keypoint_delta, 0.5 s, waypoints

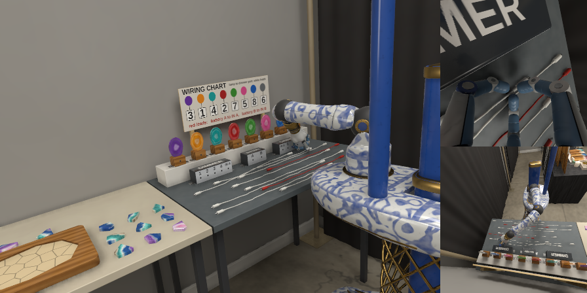R 429 514 1638, 44 83 35, 87 -28 -41, 16, tips 0 -16 133, 14 7 132, -14 8 133. Base. Camera 1347, -3 26 96, 99 11 0

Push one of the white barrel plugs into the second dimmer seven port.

R500502500t500501499i500500500m500500500 B500500500
